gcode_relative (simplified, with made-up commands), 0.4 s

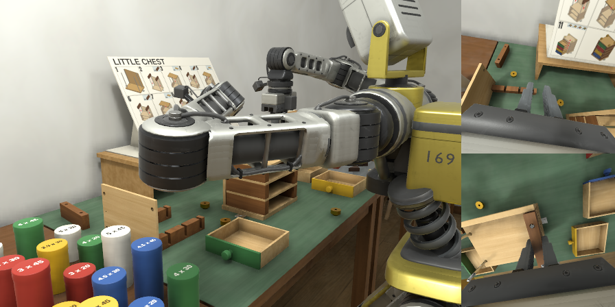R 360 -92 180, 1 -1 -100, 0 -100 1, 17. L 454 214 174, 76 -9 -64, -12 -99 0, 20. Base. Camera -164 826 383, 58 -78 -23, -80 -60 0

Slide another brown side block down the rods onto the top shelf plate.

T1 G91 G1 X0.3 Y0.0 Z-12.6 A0.0 B0.0 C0.0 S33.8
